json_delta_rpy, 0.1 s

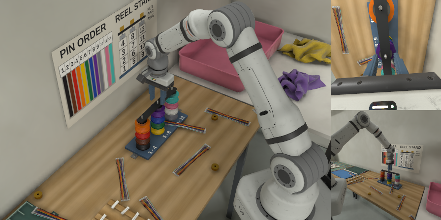R 243 -559 955, 0 0 -100, 59 -81 0, 36. Base. Camera 627 495 1896, -27 -70 -66, -93 36 1

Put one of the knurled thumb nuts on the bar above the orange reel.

{"arm": {"position": {"x": 6.3, "y": 2.0, "z": 14.5}, "rotation": {"roll": 0.2, "pitch": -0.1, "yaw": -0.8}, "grip": 0.37}}
